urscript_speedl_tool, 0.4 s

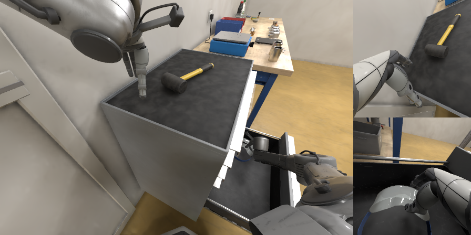R 535 842 601, -17 94 29, 87 0 50, 41, tips 13 19 134, 25 77 135, 6 77 136, -11 74 131. L -98 196 355, 0 100 0, 30 0 -95, 104, tips 9 10 133, 25 -112 135, 6 -113 135, -11 -113 131. Camera 904, 0 69 73, 100 0 0

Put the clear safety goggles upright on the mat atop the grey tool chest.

speedl(in_tool([0.004, 0.001, -0.014, 0.00, 0.00, 0.00]), a=5) # right
rq_move(198) # right
set_thumb([0.005, 0.043, -0.010]) # right
set_index([-0.002, -0.029, -0.006]) # right
set_middle([0.000, -0.016, -0.003]) # right
set_ring([0.000, -0.007, -0.002]) # right
speedl(in_tool([0.000, 0.000, 0.000, 0.00, 0.00, 0.00]), a=5) # left
rq_move(0) # left
set_thumb([0.000, 0.000, 0.000]) # left
set_index([0.000, 0.000, 0.000]) # left
set_middle([0.000, 0.000, 0.000]) # left
set_ring([0.000, 0.000, 0.000]) # left
